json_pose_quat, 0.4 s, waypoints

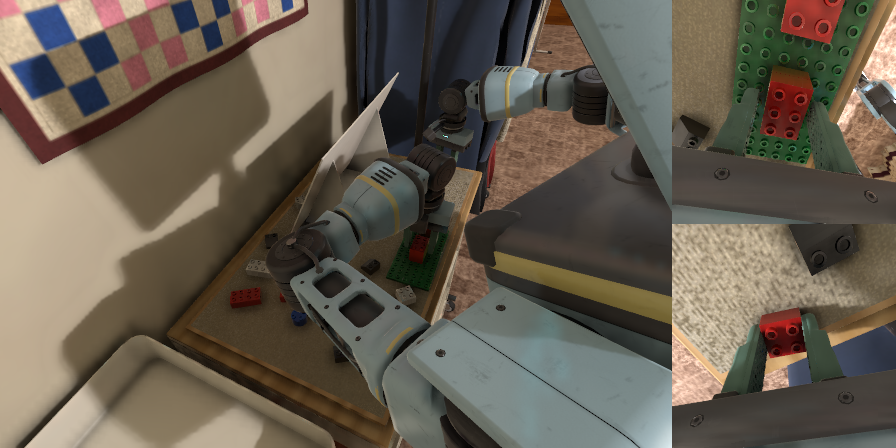R 645 -329 30, -1 1 -100, 97 26 0, 30. L 440 -38 56, 0 0 -100, -85 -52 0, 42. Base. Camera 50 396 668, 63 -36 -69, -55 -83 -7
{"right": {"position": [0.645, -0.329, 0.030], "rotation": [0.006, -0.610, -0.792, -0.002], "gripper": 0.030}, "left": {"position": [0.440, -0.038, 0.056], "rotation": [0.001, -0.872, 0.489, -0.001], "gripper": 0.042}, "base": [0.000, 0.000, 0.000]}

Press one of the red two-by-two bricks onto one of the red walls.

{"right": {"position": [0.640, -0.324, 0.033], "rotation": [0.005, -0.607, -0.795, -0.003], "gripper": 0.000}, "left": {"position": [0.439, -0.035, 0.065], "rotation": [0.001, -0.874, 0.485, -0.001]}}
